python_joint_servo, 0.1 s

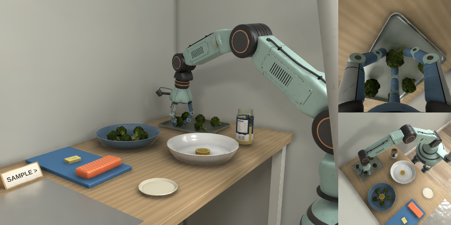R joints 16 39 61 3 59 67, 626 -184 880, 16 -6 -99, 11 -99 8, 40, tips 0 -27 147, 24 14 147, -24 14 147. Torso joints 155. Base. Camera -208 927 1238, 61 -76 -23, -78 -62 -1
arm.servo_j([0.280, 0.676, 1.071, 0.046, 1.034, 1.165])
arm.gripper.move(0.040)
arm.move_thumb(0.000, -0.027, 0.147)
arm.move_index(0.024, 0.014, 0.147)
arm.move_middle(-0.024, 0.014, 0.147)
torso.move(0.155)
base.move(0.000, 0.000, 0.000)

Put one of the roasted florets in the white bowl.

arm.gripper.move(0.021)
arm.move_thumb(0.000, -0.015, 0.147)
arm.move_index(0.013, 0.007, 0.147)
arm.move_middle(-0.013, 0.007, 0.147)
